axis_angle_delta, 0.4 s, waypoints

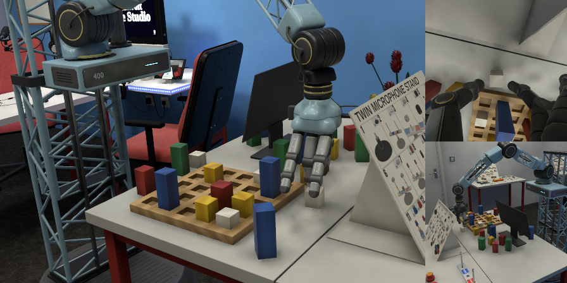R 860 23 879, -1 0 -100, 25 -97 0, 49, tips 0 -37 176, 30 124 157, 0 35 178, -30 125 157. Camera 1394 -862 1302, -66 68 -31, 73 67 -7

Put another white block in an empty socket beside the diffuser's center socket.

position: 0.0 0.0 -1.7; rotation: -0.19 -0.36 0.92 1.5; thumb: 0.0 0.0 0.0; index: 0.0 0.0 0.0; middle: 0.0 0.0 0.0; ring: 0.0 0.0 0.0
